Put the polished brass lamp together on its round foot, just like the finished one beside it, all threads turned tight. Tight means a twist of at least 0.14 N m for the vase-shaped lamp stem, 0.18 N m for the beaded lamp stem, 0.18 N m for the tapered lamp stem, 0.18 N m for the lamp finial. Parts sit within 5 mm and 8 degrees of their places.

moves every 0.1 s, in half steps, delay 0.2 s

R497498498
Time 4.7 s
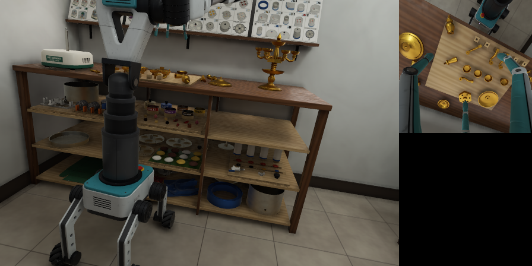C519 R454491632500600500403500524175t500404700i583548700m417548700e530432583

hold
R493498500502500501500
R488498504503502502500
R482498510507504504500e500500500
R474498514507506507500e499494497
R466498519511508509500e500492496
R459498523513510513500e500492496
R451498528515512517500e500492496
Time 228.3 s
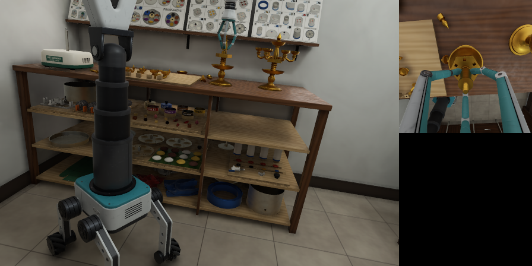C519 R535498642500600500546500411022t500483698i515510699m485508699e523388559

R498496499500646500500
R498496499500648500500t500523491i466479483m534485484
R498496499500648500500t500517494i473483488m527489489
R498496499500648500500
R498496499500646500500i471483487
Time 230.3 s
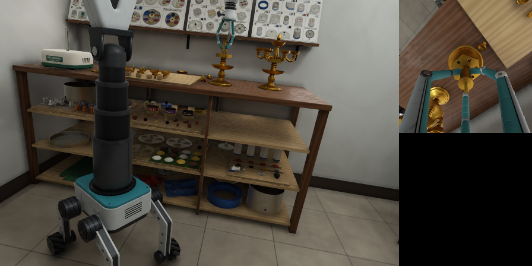C519 R536498642500600500483500599022t500483698i515509699m486509699e486368587

R497496501500484500500t500499500i501500500m499500500
R497496498500470500500t500499500i501501500m499501500
R497496498500434500500t500499500i502501500m499502500
R498496496500396500500t500499500i502501500m499502500
R498498496502370501500t500495500i506503500m495504500
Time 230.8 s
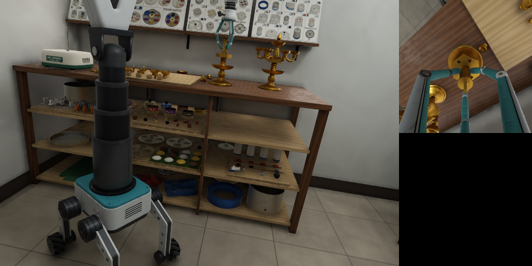C519 R535498642500600500466500594027t500480698i517510700m483509699e489368585

R500498496502362501500t500493501
R499498497501360498500t500494501m495503500
R499498497501360498500t500498501m498501500
R497496498501360498500
R499496497500360500500
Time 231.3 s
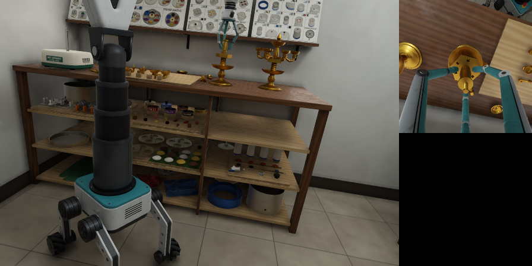C519 R535498642500600500400500509041t500473699i523513700m477513699e501371575

R498498496498360499500
R498498499500358500500
R497498498500358500500
R499498497500360500500
R499498497501360498500
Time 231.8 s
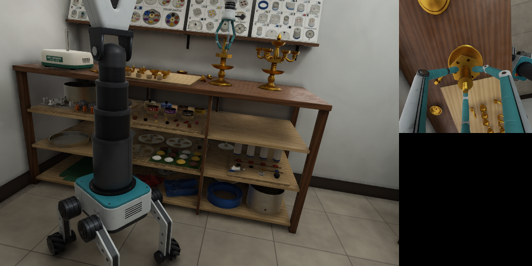C519 R535498641500600500445500417041t500473700i523513700m477513699e513378566

R498498499501360498500
R497496501501360498500
R496496500500360500500
R497498498500360500500
R497498498500358500500
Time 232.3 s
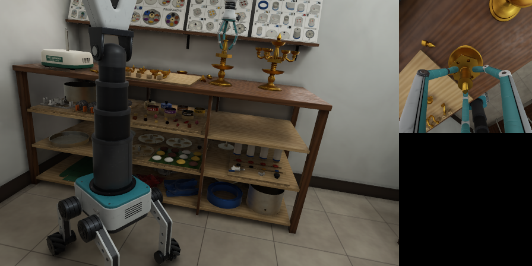C519 R535498642500600500546500411041t500473700i523513700m477513699e523387559

R498498499500358500500
R498498499500360500500
R497498498500360500500
R497498498501368498500
R497496498501406498500
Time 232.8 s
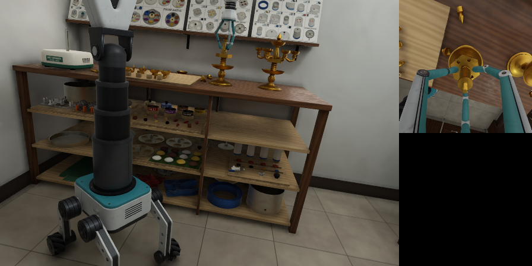C519 R535498642499600500599501488041t500473700i523513700m477513699e529397555

hold
hold
hold
hold
R498498499500504500500t500505500i495497500m504498500
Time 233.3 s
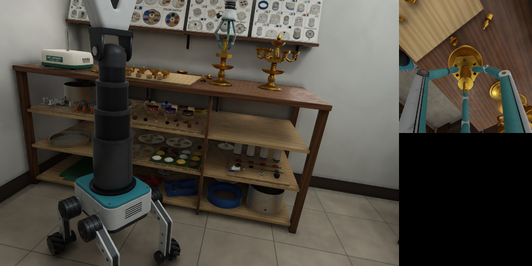C519 R535498642500600500596500528041t500473700i523513700m477513699e531400554

R498498499500508500500
R498498499500518500500t500505500i495497500m504498500
R497498498500532500500t500505500i495497500m504498500
R497498498500570500500t500505500i495497500m504497500
R496498500500608500500t500501500i495497500
R498498499500636500500i499500499m504497500e481474526
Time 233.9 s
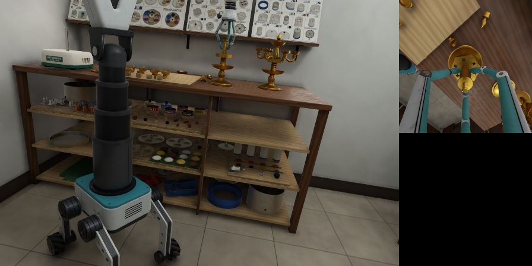C519 R535498641500600500599500515027t500480700i517510700m483511699e530399554

R498498499500644500500t500511496i484494494m513492495
R497498498500648500500t500523492i471486487m526484488
R497496498500648500500t500531487i460479480m536478481
R497496498500648500500
R497496498500646500500i461481480m535477481
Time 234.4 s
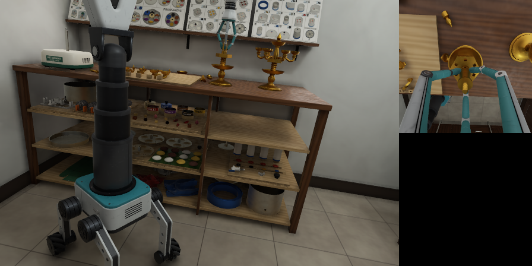C519 R535498642500600500565500424022t500483699i516507699m485510699e524390558

R497496498500646500500t500528489
R497496498500648500500i460482480m534475481
R497496498500648500500
R497496498500648500500
R497496498500646500500i460483480
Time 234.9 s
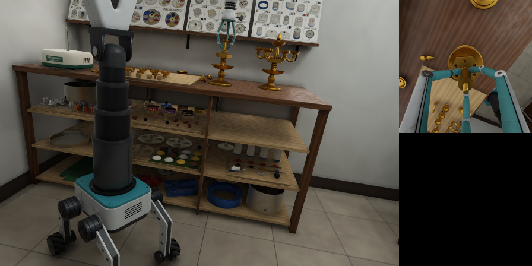C519 R535498642500600500460500408021t500483698i516506699m486511699e515380565

R497496498500646500500t500520493i468489487m526480487
R497496498500646500500m525480487
R497496498501648498500t500519494i470490488m524481488
R498496499501648498500i470489488
R497496501500648500500t500522492i467487486m529480486e448490555
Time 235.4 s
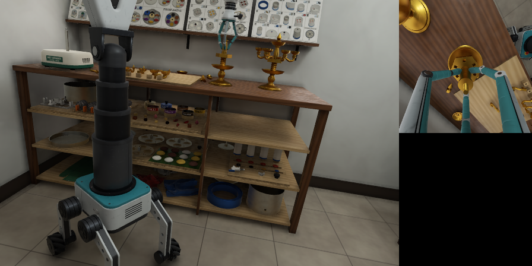C519 R535498641499600500400499496022t500483698i516507699m485510699e503372574

R499496502500646500500t500521493i470488487m527481487
R500496500500642500500t500522492i468486486m529480486
R500496500500624500500t500525490i464485483m533479483
R500496500501598498500t500528489i461482481m536477481
R500496500501560498500i461483481
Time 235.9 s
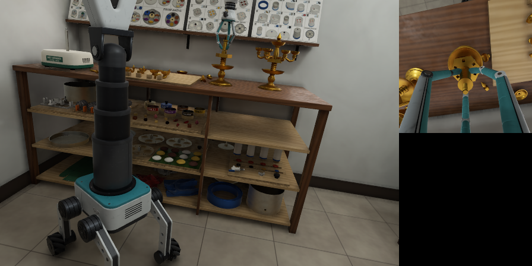C519 R535499641500600500459500591022t500483698i515507699m485510699e490368584

hold
hold
hold
hold
R499498497500500500500
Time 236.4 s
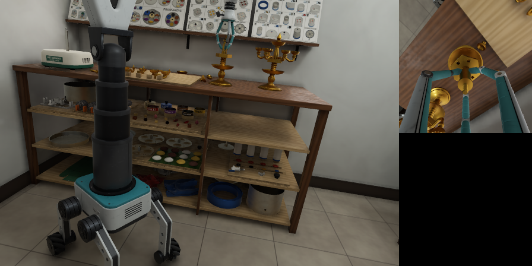C519 R535499641500600500485500599021t500483698i515507699m485510699e486368587

hold
hold
hold
R499498497500500500500
hold
hold
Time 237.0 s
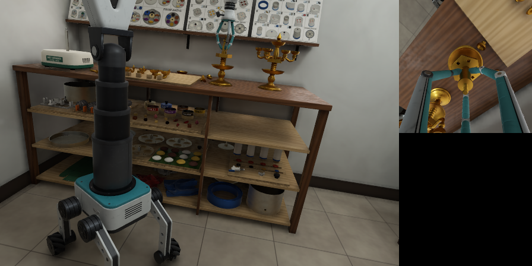C519 R535499641500600500487500599021t500483698i515507699m485510699e486368587

hold
R501496498500494500500t500519493i471488488m526483488
R501496498500490500500t500506498i491496497m508495497
R501496498500484500500t500499500i501500500m499500500
R501496498500470500500t500499500i501500500m499501500
R498496499500434500500t500499500i501501500m499501500
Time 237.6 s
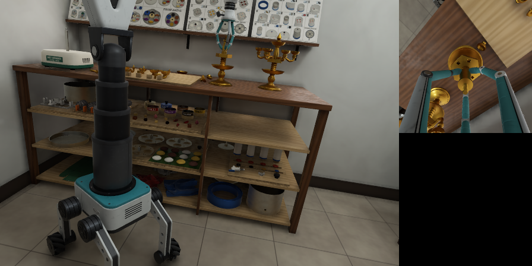C519 R535499641500600500480500598025t500481698i517508700m483510699e487368587

R498496499500396500500t500498500i501501500m499501500
R498496499500370500500t500494500i506504500m495503500
R499498497500360500500t500492500i506504500m495503500
R499498497500360500500t500494501
R498498496500360500500t500498501
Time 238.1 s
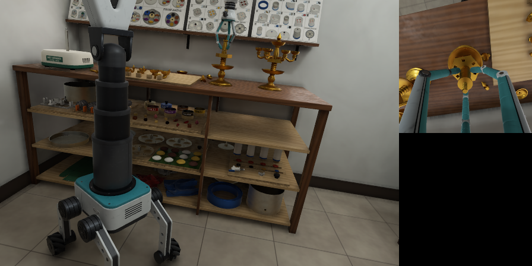C519 R535498642500600500420500560037t500475699i522512700m479513699e496369579

R498498496500360500500i500501500m499500500
R498498499501358498500t500501500
R499498497500358500500
R498496499500358500500
R497496498500358500500
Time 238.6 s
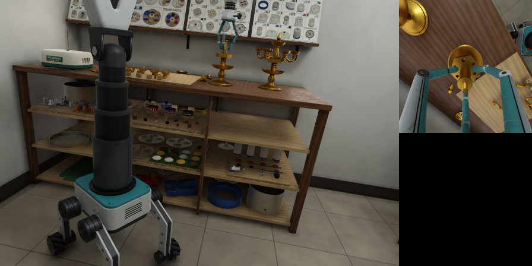C519 R535498642500600500409500458041t500473699i523513700m477514699e509375569

R497498498501360498500
R497498498501360498500
R498498499500360500500
R498498499500358500500
R498498499500358500500
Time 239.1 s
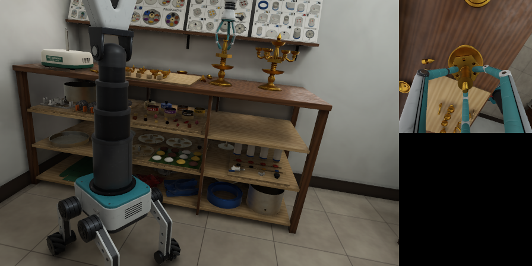C519 R535498641500600500504500400041t500473699i523513700m477514699e519383561

R497498498501358498500
R497496498500358500500
R497496498500358500500
R498498499500358500500
R498498499501360498500
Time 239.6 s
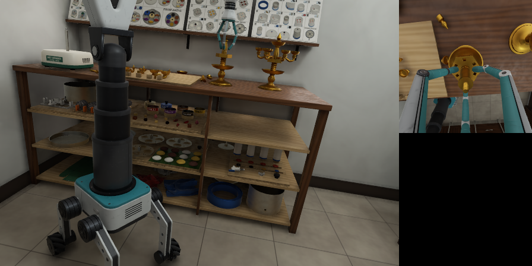C519 R535498641500600500590500456041t500473699i523513700m477514699e527393556

R498498499501368498500
R497498498500406500500
hold
hold
hold
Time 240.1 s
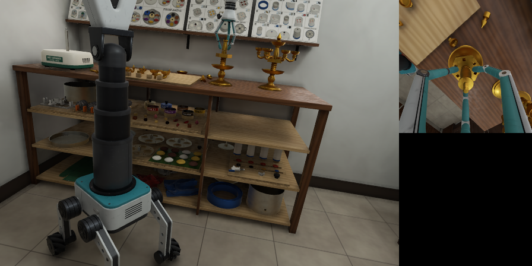C519 R535499641499600500596500528041t500473699i523513700m477514699e531401554

hold
R498496499500504500500t500505500i495497500m504497500
R498496499500508500500
R497496498501518498500t500505500m504497500
R497498498501534498500t500505500i495497500m504498500
R497498498500570500500t500505500i495497500m504498500e494492517
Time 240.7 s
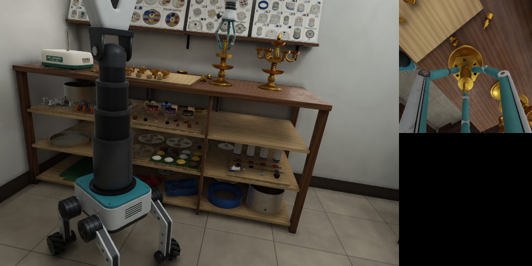C519 R535498641500600500597500524031t500478699i519511700m481511699e531400554

R498498499500608500500t500505500i499500500m504498500
R498498499499634502500t500501500i497500499m501499500
R497498498500644500500t500511496i484492494m514491495
R498498499500648500500t500523491i470483487m526484488
R498498499500648500500t500526489i466481484m531482485
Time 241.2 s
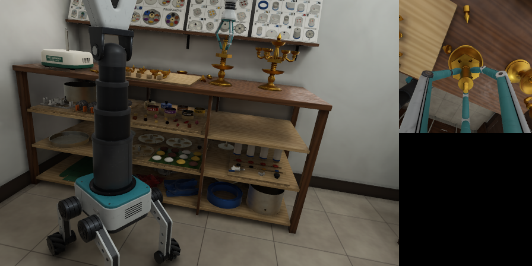C519 R535498641500600500586500449025t500482700i517510700m484509699e527394556

R498496499500648500500t500522492i470483487m526486488
R499496497500648500500t500524490i468480484m530485486
R499496497500648500500t500527490i464478482m534483484
R499496497500648500500t500528488i463477480m535482482
R499496497500646500500
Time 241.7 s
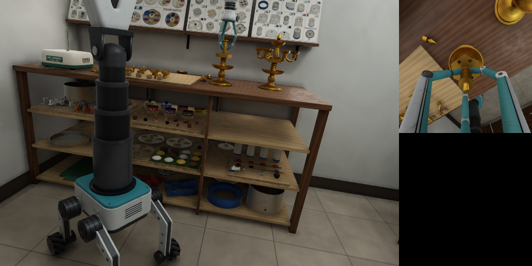C519 R535499642500600500491500400022t500483698i516509699m486508699e519383562

R499496494500646500500
R499496494500648500500t500528489e456476543
R499496494500648500500
R499496494499648502500
R496496495499646502500
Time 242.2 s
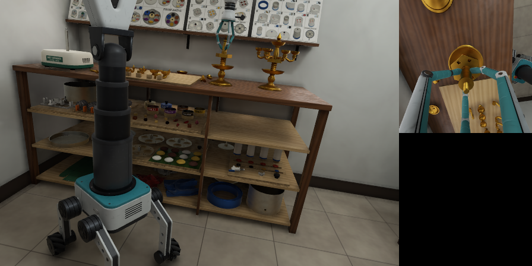C519 R535499642500600500411500454021t500483698i516509699m486507698e509375569

R496496495500646500500
R496496495500648500500i463476481m535483483
R496496495500648500500
R495496497500644500500
R495496497500624500500
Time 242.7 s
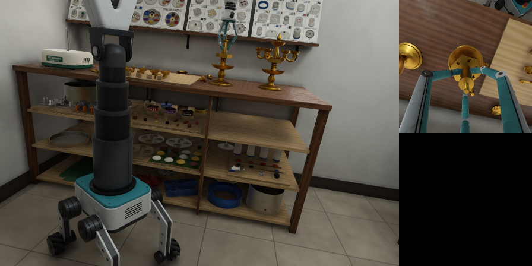C519 R536499642500600500427500568021t500484698i517509699m486508698e495369580

R495496497500598500500
R495496497502558501500
R494496498502528501500
hold
hold
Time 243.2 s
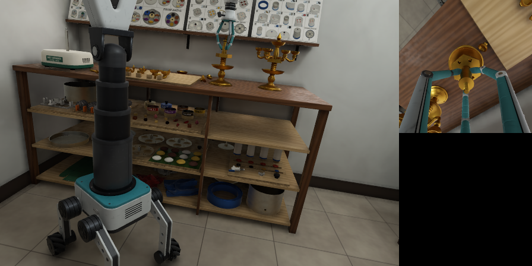C519 R536499641500600500484500599021t500484698i517509699m486508698e487368587

hold
R494494498500496500500t500514495i480488492m519491493
R494494498500492500500t500501500i500500501m500500501
R494496498500484500500t500499500i501500500m499500500
R494496498500470500500t500499500i502501500m499501500
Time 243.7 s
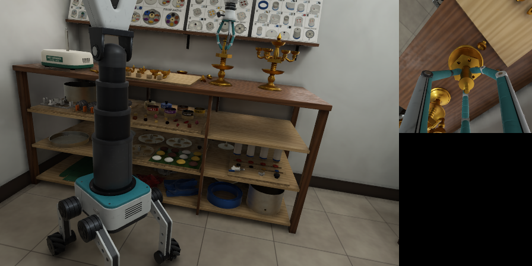C519 R536499641500600500485500599023t500482698i517509700m485508699e486368587

R496496500500434500500t500499499m500501499e543514485
R496496500500396500500t500498499i502501499m500502499
R498496499500370500500t500493500i505503500m495505499
R499498497500360500500t500492501m494505500
R499498497500360500500m495503500
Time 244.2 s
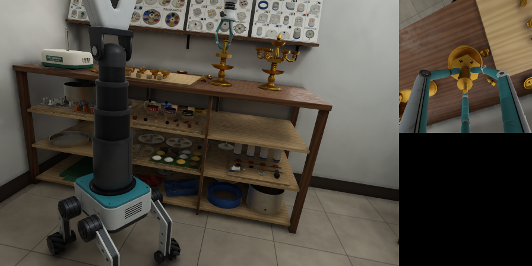C519 R535498642500600500427500569035t500476698i521511699m480512699e494368581

R498498499500360500500t500499501i501501500m498501501
R499498497500360500500
R498498499501358498500i500501500
R499498497501358498500
R498496499501358498500
